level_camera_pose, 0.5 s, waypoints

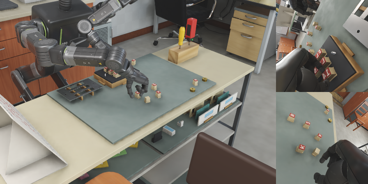R 26 720 1159, 0 100 1, 89 0 45, 14, tips 15 26 124, 15 68 125, 6 43 74, -10 40 66, -21 39 60. L -114 724 1421, 28 92 28, -70 -1 71, 10, tips 15 -28 124, 16 -63 125, 7 -45 63, -10 -43 56, -22 -41 51. Base. Camera 793, 2 52 85, 100 -4 0
R507680540500600501589500545014t500500500i500500500m500500500r500500500l500500500 L472681605528592528430499571010t500500500i500500500m500500500r500500500l500500500 B500500500

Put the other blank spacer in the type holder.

R519684549500600500589500545014i500498500m500499499 L474673604528592528430499571014t500503500i499496500m499501510r500501505l500501505
